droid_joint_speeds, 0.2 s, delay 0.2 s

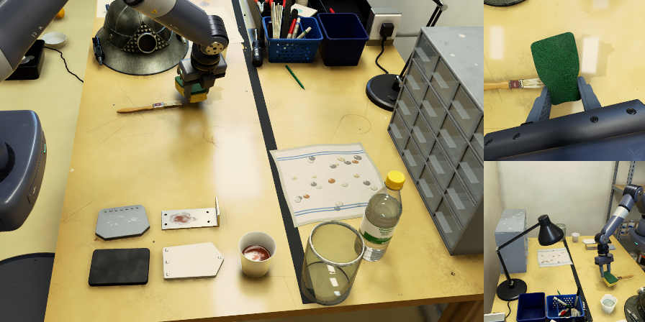R joints -30 64 67 29 49 80, 508 349 810, -13 35 -93, 94 34 0, 42. Torso joints 523. Camera 447 -736 1602, 13 71 -69, 99 -13 5

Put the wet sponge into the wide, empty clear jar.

[0.03, -0.29, 0.55, 0.13, -0.21, -0.21, 0.64, 0.000]
